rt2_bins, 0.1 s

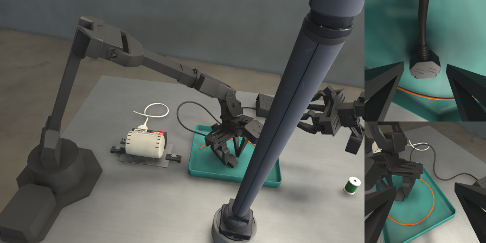R 255 -109 1035, 31 81 -49, 93 -36 0, 66. L 213 24 876, -16 -23 -96, 79 -61 2, 48. Camera -381 59 1503, 74 14 -65, 21 -98 3

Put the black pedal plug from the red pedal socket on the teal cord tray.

0 128 128 128 128 128 128 0 127 129 128 129 129 128 70
